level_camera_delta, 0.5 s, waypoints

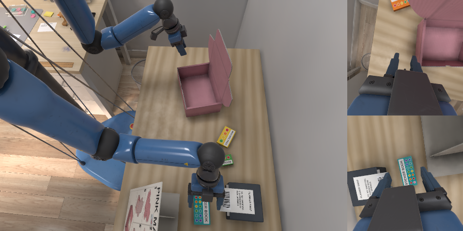R 63 752 50, -4 88 -47, -100 0 8, 82. L 5 720 704, 31 95 0, 2 0 -100, 34. Base. Camera 1591, -5 89 45, 100 5 0

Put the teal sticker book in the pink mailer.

R500519500 L500519500 B500500500
